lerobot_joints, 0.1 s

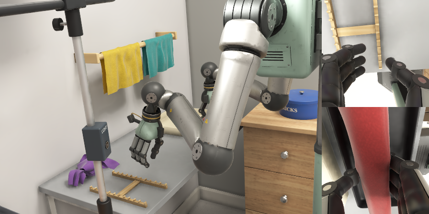R joints 6 -11 25 104 -37 -110 -170, 456 -291 812, -2 2 -100, -100 -1 2, 15, tips 0 -27 144, 23 5 146, 0 5 146, -23 5 146. L joints 3 29 -33 123 67 -110 54, 433 243 871, 21 0 -98, -15 -99 -4, 34, tips 0 27 145, 23 -25 146, 0 -25 147, -23 -25 147. Torso joints 802. Base. Camera -245 1092 1393, 55 -78 -31, -83 -55 -9
{"right_j1.pos": 6.1, "right_j2.pos": -10.9, "right_j3.pos": 25.5, "right_j4.pos": 104.2, "right_j5.pos": -37.1, "right_j6.pos": -110.1, "right_j7.pos": -170.0, "right_grip.pos": 12, "right_thumb_x.pos": 0.0, "right_thumb_y.pos": -27.1, "right_thumb_z.pos": 143.5, "right_index_x.pos": 23.0, "right_index_y.pos": 5.2, "right_index_z.pos": 145.8, "right_middle_x.pos": 0.0, "right_middle_y.pos": 5.4, "right_middle_z.pos": 145.9, "right_ring_x.pos": -23.0, "right_ring_y.pos": 5.4, "right_ring_z.pos": 145.8, "left_j1.pos": 3.0, "left_j2.pos": 29.2, "left_j3.pos": -33.0, "left_j4.pos": 122.6, "left_j5.pos": 67.2, "left_j6.pos": -109.7, "left_j7.pos": 54.5, "left_grip.pos": 27, "left_thumb_x.pos": 0.0, "left_thumb_y.pos": 26.7, "left_thumb_z.pos": 144.8, "left_index_x.pos": 23.0, "left_index_y.pos": -24.6, "left_index_z.pos": 146.3, "left_middle_x.pos": 0.0, "left_middle_y.pos": -24.8, "left_middle_z.pos": 146.5, "left_ring_x.pos": -23.0, "left_ring_y.pos": -25.1, "left_ring_z.pos": 146.8, "t1.pos": 801.6, "forward.pos": 0.0, "left.pos": 0.0, "turn_left.pos": 0.0}

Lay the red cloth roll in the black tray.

{"right_j1.pos": 4.0, "right_j2.pos": -10.7, "right_j3.pos": 24.6, "right_j4.pos": 105.8, "right_j5.pos": -35.5, "right_j6.pos": -108.9, "right_j7.pos": -171.1, "right_grip.pos": 0, "right_thumb_x.pos": 0.0, "right_thumb_y.pos": -15.5, "right_thumb_z.pos": 140.5, "right_index_x.pos": 23.0, "right_index_y.pos": -2.1, "right_index_z.pos": 142.7, "right_middle_x.pos": 0.0, "right_middle_y.pos": -2.1, "right_middle_z.pos": 142.8, "right_ring_x.pos": -23.0, "right_ring_y.pos": -1.2, "right_ring_z.pos": 142.9, "left_j1.pos": 2.9, "left_j2.pos": 29.1, "left_j3.pos": -32.9, "left_j4.pos": 122.5, "left_j5.pos": 67.2, "left_j6.pos": -109.6, "left_j7.pos": 54.4, "left_grip.pos": 27, "left_thumb_x.pos": 0.0, "left_thumb_y.pos": 26.9, "left_thumb_z.pos": 144.7, "left_index_x.pos": 23.0, "left_index_y.pos": -25.2, "left_index_z.pos": 146.2, "left_middle_x.pos": 0.0, "left_middle_y.pos": -24.7, "left_middle_z.pos": 146.6, "left_ring_x.pos": -23.0, "left_ring_y.pos": -24.9, "left_ring_z.pos": 146.5, "t1.pos": 801.8, "forward.pos": -0.1, "left.pos": 0.0, "turn_left.pos": 0.0}
